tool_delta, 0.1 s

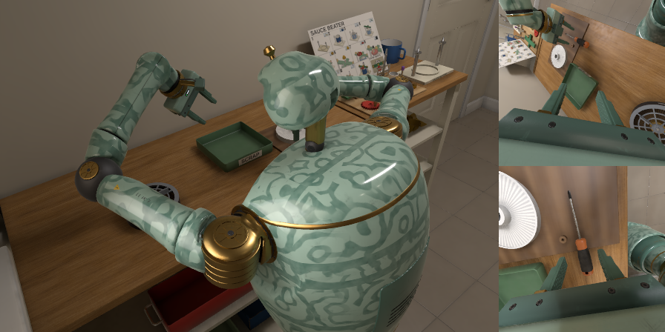R 140 703 1073, 3 100 3, 61 0 -80, 58. L -148 496 938, 46 78 43, -48 62 -62, 55. Base. Camera 797, -3 59 80, 100 6 0

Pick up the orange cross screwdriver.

R502500535500499500497 L500500500 B500500500
